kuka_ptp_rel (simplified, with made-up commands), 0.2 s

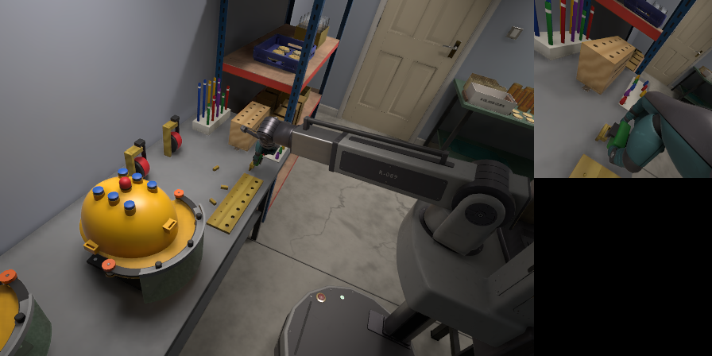R joints 13 78 114 -35 -64 91, 664 -230 81, 16 4 -99, 3 -100 -4, 19, tips 15 17 122, 15 72 123, 7 32 75, -8 29 70, -16 29 62. Torso joints 689. Base. Camera 395 671 782, 18 -74 -65, -91 -37 18

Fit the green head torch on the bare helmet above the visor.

PTP_REL {A1 -3.24, A2 2.36, A3 -12.1, A4 0.09, A5 -3.77, A6 1.33}
GRIP(4.6)
